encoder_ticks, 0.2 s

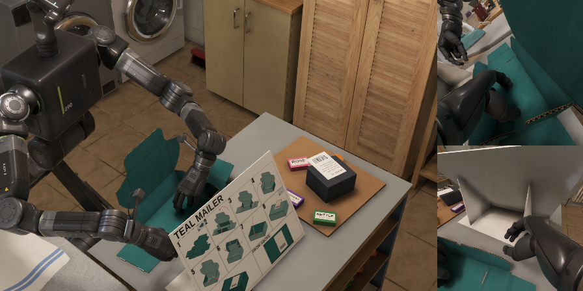R joints 52 45 -38 77 79 -53 29, 617 -254 953, 5 64 -77, 100 -7 0, 14, tips 15 32 125, 24 61 126, 6 62 125, -10 40 66, -21 39 60. L joints 65 5 -56 55 84 -79 -54, 517 -50 878, -9 -1 -100, 8 100 -1, 55, tips 15 -11 125, 23 -82 125, 7 -80 125, -10 -40 66, -21 -39 60. Torso joints 303. Base. Camera 1257 -1155 2279, -37 66 -66, 88 48 -1
2634,2564,1613,2927,2942,1446,2380,14,15,32,125,24,61,126,6,62,125,-10,40,66,-21,39,60,2787,2104,1406,2677,3002,1152,1428,55,15,-11,125,23,-82,125,7,-80,125,-10,-40,66,-21,-39,60,303,0,0,2048

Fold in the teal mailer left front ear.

2620,2559,1613,2921,2938,1461,2376,14,15,32,125,23,61,125,6,62,125,-10,40,67,-21,39,60,2779,2098,1401,2656,2999,1157,1418,58,15,-15,125,23,-83,125,5,-94,128,-10,-40,66,-21,-39,60,303,0,0,2048
